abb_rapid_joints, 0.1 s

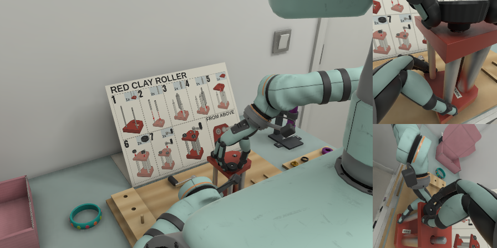R joints 58 76 -61 124 100 -55 11, 399 -175 160, -1 -2 -100, 45 89 -2, 22, tips 12 20 105, 18 56 106, 3 54 106. L joints 38 3 -56 85 21 -60 107, 435 -176 36, -1 -68 -74, -100 -1 2, 76, tips 15 6 104, 20 -81 107, 5 -84 107. Torso joints 322. Base. Camera -91 240 614, 76 -45 -48, -51 -86 0
T_ROB_R: MoveAbsJ [58.3,75.9,-60.8,123.7,100.4,-55.4,10.6], vmax, fine, tool0;
T_ROB_R: g_MoveTo 21.9;
T_ROB_R: Set_thumb [12.2,20.3,104.8];
T_ROB_R: Set_index [18.0,55.5,106.1];
T_ROB_R: Set_middle [2.9,54.0,106.0];
T_ROB_L: MoveAbsJ [38.0,3.4,-55.9,85.3,21.2,-60.3,106.7], vmax, fine, tool0;
T_ROB_L: g_MoveTo 75.7;
T_ROB_L: Set_thumb [14.6,5.7,104.0];
T_ROB_L: Set_index [19.5,-81.1,106.7];
T_ROB_L: Set_middle [5.2,-84.2,107.0];
Set_torso [322.2];
Set_base [0.0,0.0,0.0];

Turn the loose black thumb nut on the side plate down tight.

T_ROB_R: MoveAbsJ [56.7,75.0,-60.3,132.1,76.1,-64.6,57.8], vmax, fine, tool0;
T_ROB_R: g_MoveTo 5.9;
T_ROB_R: Set_thumb [13.3,27.4,103.3];
T_ROB_R: Set_index [17.5,51.5,104.5];
T_ROB_R: Set_middle [3.4,52.6,104.5];
T_ROB_L: MoveAbsJ [37.9,3.3,-56.4,84.5,19.6,-59.6,106.6], vmax, fine, tool0;
T_ROB_L: g_MoveTo 60.7;
T_ROB_L: Set_thumb [6.7,-40.4,99.1];
T_ROB_L: Set_index [18.2,-62.9,108.8];
T_ROB_L: Set_middle [4.8,-67.3,106.1];
Set_torso [323.3];
